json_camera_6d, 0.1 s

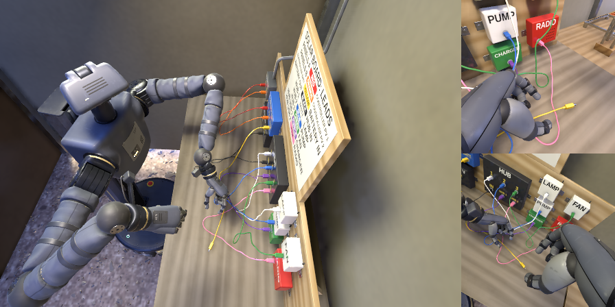R -180 194 770, -6 33 94, 100 -4 8, 24, tips 15 20 125, 15 74 125, 7 43 74, -10 40 66, -21 39 60. L -70 229 1027, -27 90 33, -93 -33 15, 24, tips 15 -19 125, 15 -74 125, 6 -43 74, -10 -40 66, -22 -39 60. Base. Camera 1116, 5 -56 -83
{"right": {"position": [-0.180, 0.194, 0.770], "rotation": [-0.059, -0.944, 0.324, 0.996, -0.036, 0.079], "gripper": 0.024, "thumb": [0.015, 0.020, 0.125], "index": [0.015, 0.074, 0.125], "middle": [0.007, 0.043, 0.074], "ring": [-0.010, 0.040, 0.066], "little": [-0.021, 0.039, 0.060]}, "left": {"position": [-0.070, 0.229, 1.027], "rotation": [-0.247, 0.270, -0.931, -0.931, -0.331, 0.151], "gripper": 0.024, "thumb": [0.015, -0.019, 0.125], "index": [0.015, -0.074, 0.125], "middle": [0.006, -0.043, 0.074], "ring": [-0.010, -0.040, 0.066], "little": [-0.022, -0.039, 0.060]}, "base": [0.000, 0.000, 0.000]}

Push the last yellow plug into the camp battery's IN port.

{"right": {"position": [-0.180, 0.194, 0.770], "rotation": [-0.060, -0.944, 0.324, 0.996, -0.036, 0.079], "gripper": 0.023, "thumb": [0.015, 0.020, 0.125], "index": [0.015, 0.073, 0.125], "middle": [0.007, 0.043, 0.075], "ring": [-0.010, 0.040, 0.066], "little": [-0.021, 0.039, 0.060]}, "left": {"position": [-0.068, 0.277, 1.038], "rotation": [-0.251, 0.240, -0.938, -0.926, -0.341, 0.161], "gripper": 0.025, "thumb": [0.015, -0.019, 0.125], "index": [0.015, -0.074, 0.125], "middle": [0.006, -0.043, 0.074], "ring": [-0.010, -0.040, 0.066], "little": [-0.021, -0.039, 0.059]}, "base": [0.000, 0.000, 0.000]}
